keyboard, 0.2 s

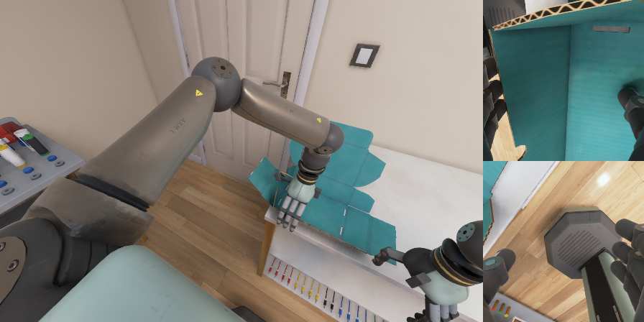R 368 502 100, -1 100 0, 29 0 -96, 95, tips 0 -57 145, 23 56 147, 0 56 147, -23 56 147. L 179 559 332, -12 98 -17, 55 21 81, 112, tips 0 65 146, 23 -65 147, 0 -65 146, -23 -65 147. Base. Head 29 43. Camera 1392, 0 69 73, 100 0 0

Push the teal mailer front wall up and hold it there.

L> z6 thumb 0 2 0
